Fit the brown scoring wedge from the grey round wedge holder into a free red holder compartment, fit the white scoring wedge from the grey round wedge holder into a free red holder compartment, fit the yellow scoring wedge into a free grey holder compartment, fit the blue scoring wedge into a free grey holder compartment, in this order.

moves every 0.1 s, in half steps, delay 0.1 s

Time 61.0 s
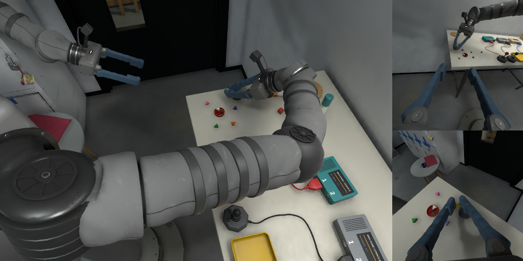C557 R522676404437564543556500583011e537605302 L449648400591541497496500400060e320579424

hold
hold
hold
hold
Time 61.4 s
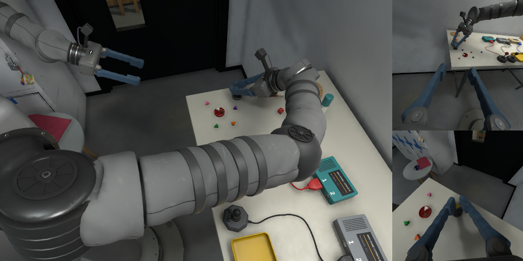C557 R525676406439565546561500580011e537605302 L449648400591541496496500400060e320579424

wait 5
R500502500500504500500
R502504501
R501506498499504502500
R503506499
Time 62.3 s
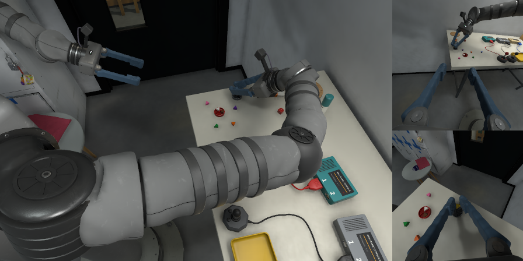C557 R525677406440565547562500579011e537605302 L449648400591541496496500400060e320579424

R500506500
R500506500
hold
hold
